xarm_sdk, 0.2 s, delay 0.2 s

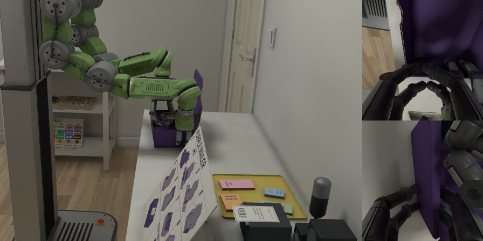R 513 -122 32, -3 38 -92, -8 92 38, 7, tips 18 -12 145, 18 11 146, -18 12 145, -18 -11 146. L 430 -108 95, 4 -31 -95, 99 12 0, 0, tips 18 5 146, 18 -8 146, -18 0 145, -18 15 145. Base. Camera 473 -1681 689, 2 94 -34, 100 0 5
right.set_servo_cartesian([513.0, -121.5, 32.4, 157.6, -0.1, -175.2])
right.set_gripper_position(47)
right.move_thumb(18.0, -12.3, 145.2)
right.move_index(18.4, 10.6, 145.6)
right.move_middle(-18.4, 11.9, 145.2)
right.move_ring(-18.4, -10.9, 145.6)
left.set_servo_cartesian([430.3, -108.5, 94.8, -179.8, 18.1, 97.2])
left.set_gripper_position(0)
left.move_thumb(18.5, 4.8, 146.0)
left.move_index(18.4, -8.2, 146.3)
left.move_middle(-18.4, 0.5, 144.6)
left.move_ring(-18.4, 15.3, 145.1)
base.move(0.0, 0.0, 0.0)

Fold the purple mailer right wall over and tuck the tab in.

right.set_servo_cartesian([513.2, -121.8, 32.3, 157.5, -0.1, -175.2])
right.set_gripper_position(0)
right.move_thumb(18.0, -6.6, 143.0)
right.move_index(18.4, 2.8, 142.3)
right.move_middle(-18.4, 3.2, 141.7)
right.move_ring(-18.4, -0.2, 141.5)
left.set_servo_cartesian([428.0, -107.1, 77.5, -179.8, 18.1, 97.2])
left.move_thumb(18.4, 2.0, 144.6)
left.move_index(18.4, -5.0, 145.1)
left.move_middle(-18.4, 0.7, 144.2)
left.move_ring(-18.4, 14.9, 144.8)
base.move(0.0, -0.1, 0.0)
